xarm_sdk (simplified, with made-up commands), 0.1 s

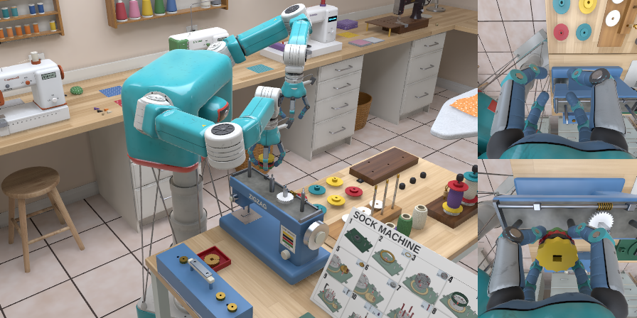R 347 -134 302, 0 0 -100, 20 -98 0, 45, tips 0 -29 123, 28 0 123, 0 29 123, -31 0 123. L 367 107 363, 1 0 -100, 98 19 1, 41, tips 0 27 123, 28 0 124, 0 -27 123, -28 0 123. Base. Camera 702 -1425 1058, -29 83 -49, 95 33 0
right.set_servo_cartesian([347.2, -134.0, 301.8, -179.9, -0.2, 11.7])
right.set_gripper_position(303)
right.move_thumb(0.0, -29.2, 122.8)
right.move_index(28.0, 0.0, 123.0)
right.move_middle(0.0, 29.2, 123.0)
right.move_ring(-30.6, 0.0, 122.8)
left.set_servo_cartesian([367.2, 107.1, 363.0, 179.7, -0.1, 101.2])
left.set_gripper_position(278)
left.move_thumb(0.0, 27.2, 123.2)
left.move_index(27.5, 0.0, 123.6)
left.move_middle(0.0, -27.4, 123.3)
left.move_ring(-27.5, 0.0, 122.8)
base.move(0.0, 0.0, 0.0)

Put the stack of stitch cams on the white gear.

right.set_servo_cartesian([378.6, -154.2, 307.5, -179.8, -0.1, 12.0])
right.set_gripper_position(204)
right.move_thumb(0.0, -22.1, 120.4)
right.move_index(19.5, 0.0, 120.4)
right.move_middle(0.0, 20.5, 120.4)
right.move_ring(-20.0, 0.0, 120.1)
left.set_servo_cartesian([367.2, 106.9, 362.4, 179.7, -0.1, 101.2])
left.move_thumb(0.0, 28.1, 123.2)
left.move_index(27.7, 0.0, 123.5)
left.move_middle(0.0, -27.3, 123.2)
left.move_ring(-27.7, 0.0, 122.7)
base.move(0.1, 0.0, 0.0)
